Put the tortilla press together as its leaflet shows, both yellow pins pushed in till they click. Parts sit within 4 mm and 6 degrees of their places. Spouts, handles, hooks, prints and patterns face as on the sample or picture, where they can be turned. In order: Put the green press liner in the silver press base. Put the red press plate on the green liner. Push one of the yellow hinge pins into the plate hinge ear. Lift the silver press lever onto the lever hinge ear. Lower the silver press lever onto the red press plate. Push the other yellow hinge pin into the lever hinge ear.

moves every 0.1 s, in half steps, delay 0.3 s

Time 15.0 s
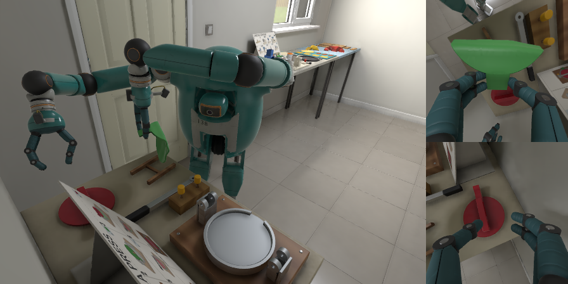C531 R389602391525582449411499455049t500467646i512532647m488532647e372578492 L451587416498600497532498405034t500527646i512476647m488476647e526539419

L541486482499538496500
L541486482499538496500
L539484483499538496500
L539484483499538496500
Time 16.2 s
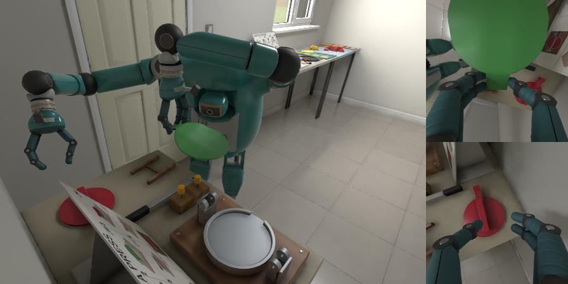C531 R389602391525582449411499455049t500467646i512532647m488532647e372578492 L476578406503600496451498413034t500527646i512476647m488476647e547534412

Le500498500
L500502500500500500500
hold
L502498499500502500500
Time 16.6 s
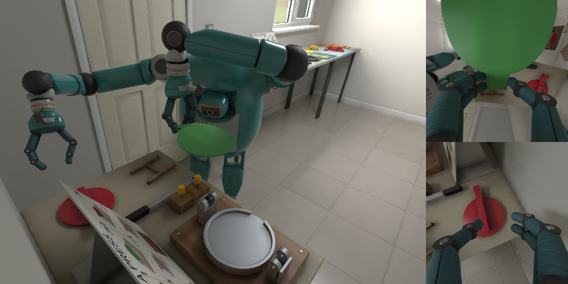C531 R389602391525582449411499455049t500467646i512532647m488532647e372578492 L480576404504600496440499420034t500527646i512476647m488476647e551532411

L516494491499516498500
L532490481499532498500
L540490474499538498500e539486499
L540492474499538498500e540482503
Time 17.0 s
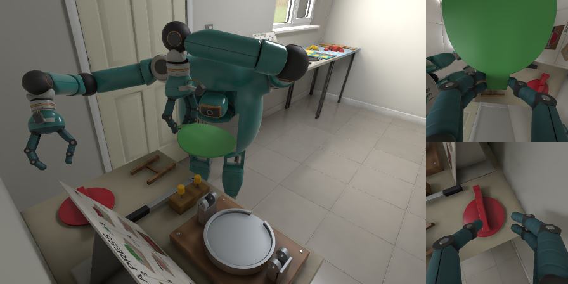C531 R388602391525582449411499455049t500467646i512532647m488532647e372578492 L482576403504600495436499424034t500527646i512476647m488476647e553532411

L540492474499538498500e537492500
L540494472499538498500
L541496468499538498500
L540494466499540498500
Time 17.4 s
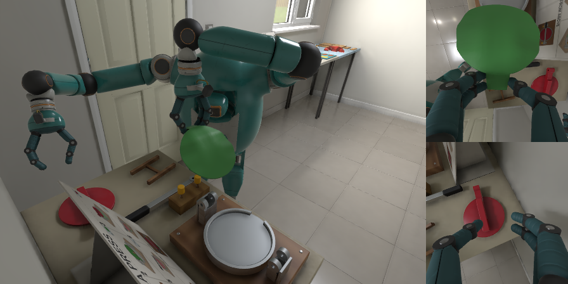C531 R389602391525582448411499455049t500467646i512532647m488532647e372578492 L489574399504600494419500442034t500527646i512476647m488476647e559530411

L540496466499540498500
L540498464500538500500
L540500459500538500500
L542502457499538498500
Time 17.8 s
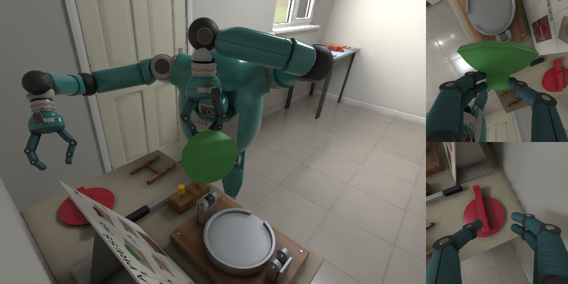C531 R389602391525582449411499455049t500467646i512532647m488532647e372578492 L498573392503600493405501468034t500527646i512476647m488476647e567531410

L542502457499540498500
L540502457500540500500
L540502457498538501500
L542502457498538501500
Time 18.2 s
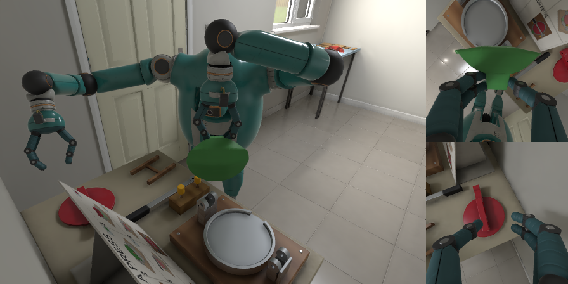C531 R389602391525582449411499455049t500467646i512532647m488532647e372578492 L507573383502600493400502496034t500527646i512476647m488476647e574534409

L542502457500540500500
L540502457499540498500
L539504456499538498500
L539508456500538500500
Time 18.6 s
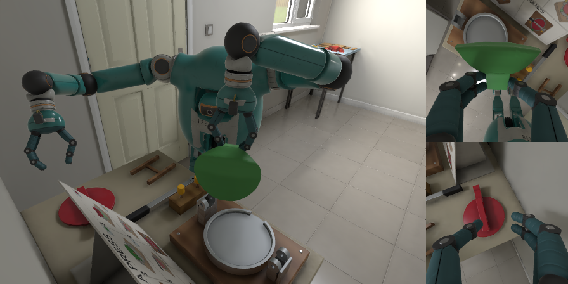C531 R389602391525582449411499455049t500467646i512532647m488532647e372578492 L517573373499600493404501529034t500527646i512476647m488476647e581537409

L539522456500538500500
L538538458501538498500
L527556465501530498500
L516570475503520497500
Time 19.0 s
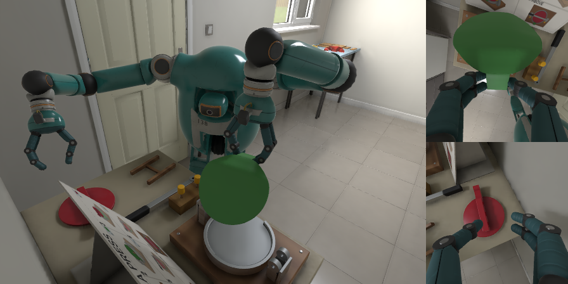C531 R388602391525582449411499455049t500467646i512532647m488532647e372578492 L524575364498600494415501552034t500527646i512476647m488476647e584538409

L504564486
L498548494501502498500
L498524501
L500508500
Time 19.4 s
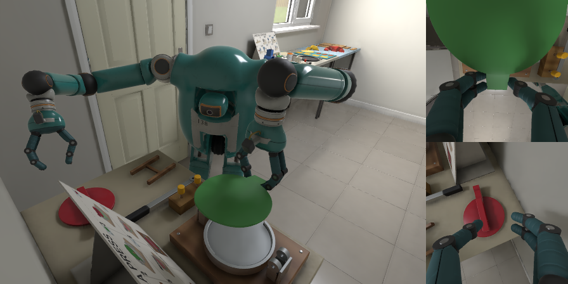C531 R389602391525582449411499455049t500467646i512532647m488532647e372578492 L530588358499600497426501567034t500527646i512476647m488476647e585544408

hold
hold
L498510501506502498500
L499522502511502495500
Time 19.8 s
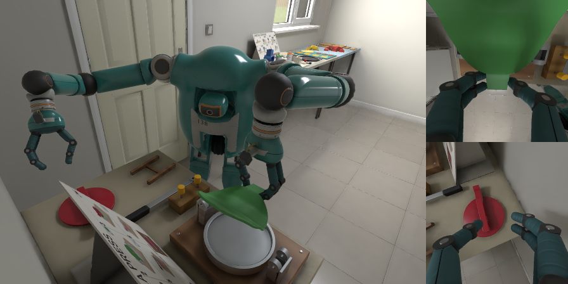C531 R389602391525582449411499455049t500467646i512532647m488532647e372578492 L530592357499600497426501568034t500527646i512476647m488476647e585547408

L504538505516502489500
L509546510517502487500
L515550516517500487500
L521548521515500487500
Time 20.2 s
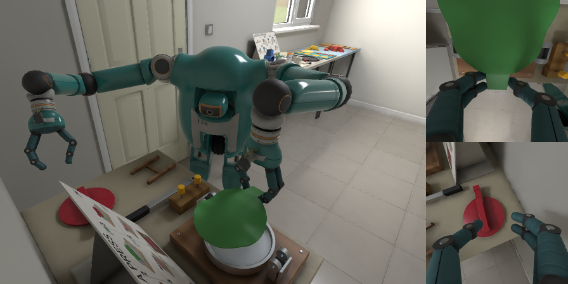C531 R389602391525582449411499455049t500467646i512532647m488532647e372578492 L530595358502600503427500568034t500527646i512476647m488476647e583549407

L521548523513500488500
L519550522513500488500
L516550520515500487500
L515550516515500485500e480514497
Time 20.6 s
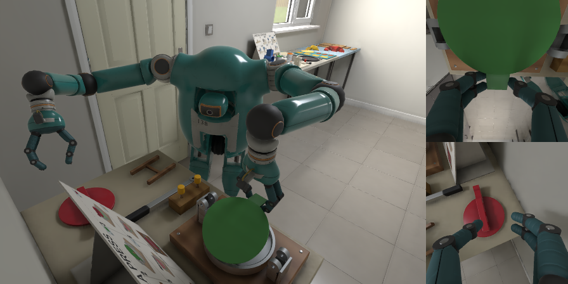C531 R389602391525582449411499455049t500467646i512532647m488532647e372578492 L534607362513598516427498569034t500527646i512476647m488476647e579555406

L511544509511500488500e479504498
L505532505506500492500e480504497
L502518501503500497500
hold
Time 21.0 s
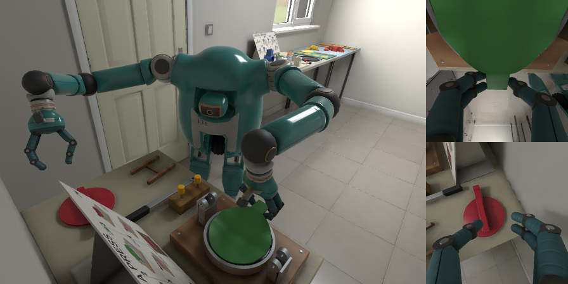C531 R389602391525582449411499455049t500467646i512532647m488532647e372578492 L537617366521594525427498568034t500527646i512476647m488476647e577558405

hold
hold
R512506497504496501500 Lt500495499i500502500m500504499
R526514495507490504500 L500502500t500498500i500501500m500501500
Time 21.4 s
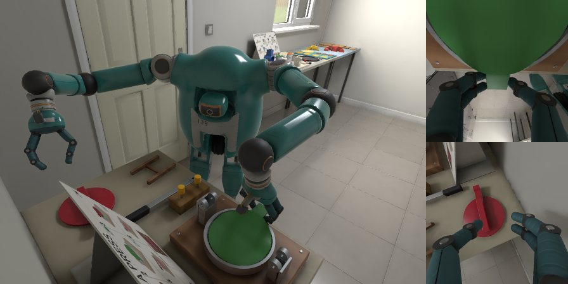C531 R389602391525582449411499455049t500467646i512532647m488532647e372578492 L538619366523593527427499568033t500527646i512477646m488476647e575558405

R541522490513482509500 Lt500501500i500499500m500499500
R551530488518476512500 Lt500502500i500498500m500498500
R554540487518476512500 L500502500t500503500i500496500m500496500
R549548490515480510500 L500498500t500504500i500495501m500495500
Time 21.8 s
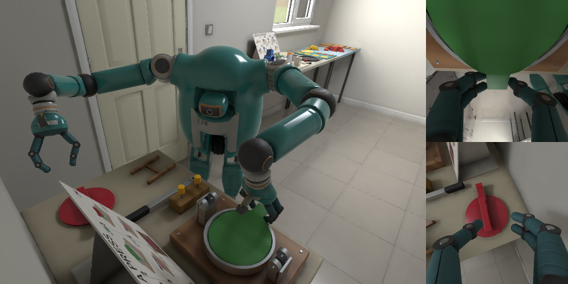C531 R394605390526586455414499449049t500467646i512532647m488532647e374579487 L538619366523593527427499568035t500528646i512476646m488475647e575558405

R530546496510488507500 L498482501t500505500i500491501m500494500
R512536499 L495464505t500503500i500490501e502472501
R502520499 L475452522495502505500i500495500e509456504
R500506500500500500500 L451454541492506509500i500499500e514460504
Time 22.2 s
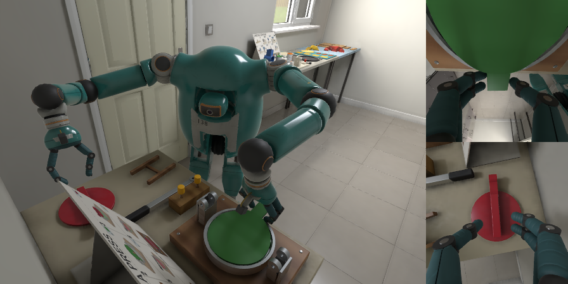C531 R403614388525592468422500437049t500467646i512532647m488532647e377581479 L538619366523593527427498568041t500531646i512474646m488471647e575558405

R500500500 L435464556491508511500
L425478565489508512500
L419480567487508514500
L418486569487508514500
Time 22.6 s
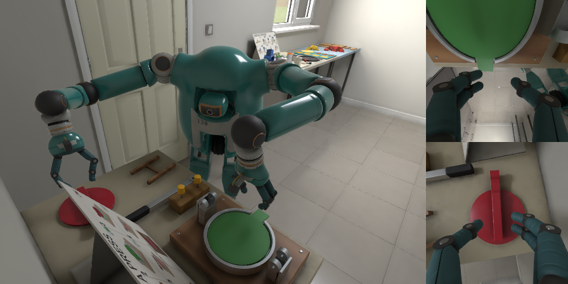C531 R404617388525592470423500437049t500467646i512532647m488532647e378583477 L530610372520595522429498571048t500533646i512467647m488468647e576551406

L415494568487508514500
L416496563487510514500
L419498560487510514500
L426500554489508513500
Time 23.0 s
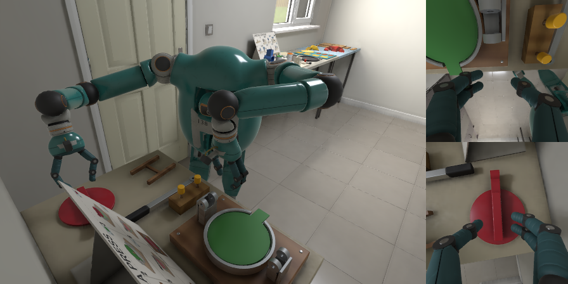C531 R404617388525592470422500437049t500467646i512532647m488532647e378583477 L513607386512599512434499575048t500533646i512468647m488468647e576548406

L443502541493506510500
L462502527495502505500
L483500513497500503500
L495500505
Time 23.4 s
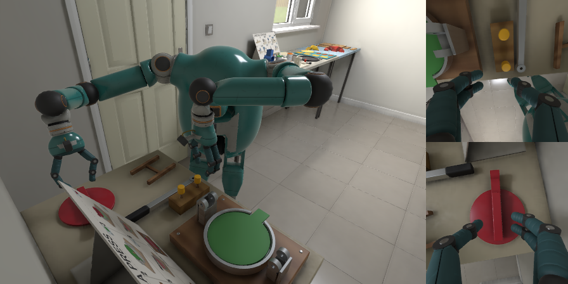C531 R404617388524592470422500437049t500467646i512532647m488532647e378583477 L496607398503600502439500579048t500533646i512468647m488468647e569547406

hold
hold
R503516495t500505500i500496500m500496500 L499516498t500495500i500504500m500505500e500502500
R508532491500498500500i500495500m500495500 L499532498t500494500i500505500m500506500
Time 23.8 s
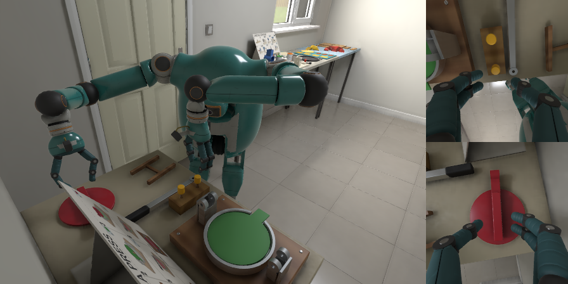C531 R404617388525592470422500437049t500467646i512532647m488532647e378583477 L492607401501600500440501580048t500533646i512468647m488468647e566547406

R511542488t500505500i500495500m500495500 L499544498t500494500i500505500
R513544486t500506500i500495500m500495500 L501546498500502500500t500494500i500505500m500506500
R511540487t500506500i500495500m500495500 L500542500t500494500i500505500m500506500
R509536489t500506500i500495500m500495500 L500536500t500494500i500505500m500506500
